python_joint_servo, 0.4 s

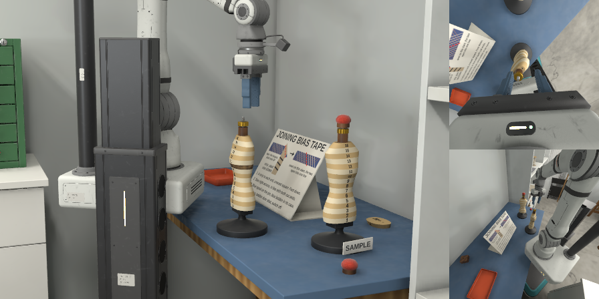R joints 119 -6 122 0 63 165, -107 -304 343, -1 -1 -100, -97 23 0, 45. Torso joints 486. Base. Camera -1707 -551 495, 97 19 -17, 19 -98 1
arm.servo_j([2.071, -0.103, 2.136, -0.003, 1.099, 2.876])
arm.gripper.move(0.045)
torso.move(0.486)
base.move(0.000, 0.000, 0.000)

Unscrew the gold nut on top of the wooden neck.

arm.servo_j([2.047, -0.177, 2.222, 0.006, 1.097, 2.914])
